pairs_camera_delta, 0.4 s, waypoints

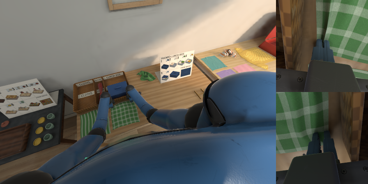R -69 91 980, 0 52 85, -33 -81 49, 10. L -266 151 943, 0 52 86, 33 81 -49, 2. Base. Camera 1656, 0 -52 -85

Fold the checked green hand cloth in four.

R: position x=+1 y=+2 z=+2 rotation rx=-0.1 ry=+0.1 rz=+0.0 grip=-3 | L: position x=+0 y=+1 z=+2 rotation rx=-0.5 ry=+0.0 rz=+0.0 grip=+5 | base forward=+0 left=+0 turn_left=+0.0
